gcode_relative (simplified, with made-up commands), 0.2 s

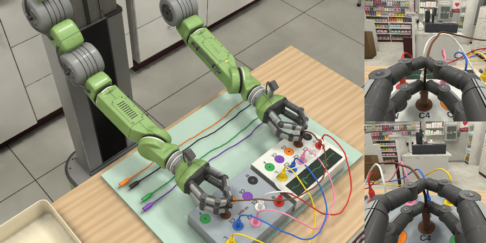R 744 -156 117, 100 7 -2, 7 -100 0, 0, tips 18 -4 145, 18 5 145, -18 8 146, -18 -7 146. L 722 155 116, 100 -6 -2, -6 -100 0, 0, tips 18 4 145, 18 -6 145, -18 -9 146, -18 8 146. Base. Camera 1128 -628 1082, -50 44 -75, 67 75 -1

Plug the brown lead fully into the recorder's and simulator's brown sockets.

T1 G91 G1 X-1.3 Y-0.1 Z-11.8
T2 G91 G1 X-2.7 Y0.3 Z-11.6
